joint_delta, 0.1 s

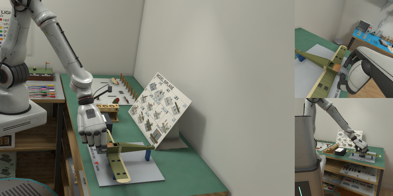R joints 72 6 133 -77 21 112, 184 -511 87, 22 -11 -97, -49 -87 -2, 15, tips 25 40 155, 25 89 157, 9 64 89, -14 61 80, -31 60 72. Torso joints 485. Base. Camera -599 -1291 793, 74 56 -38, 64 -75 16

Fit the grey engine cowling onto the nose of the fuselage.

R500501500497500503485t501509497i501492497m500500500r500500500l500500500 B500500500
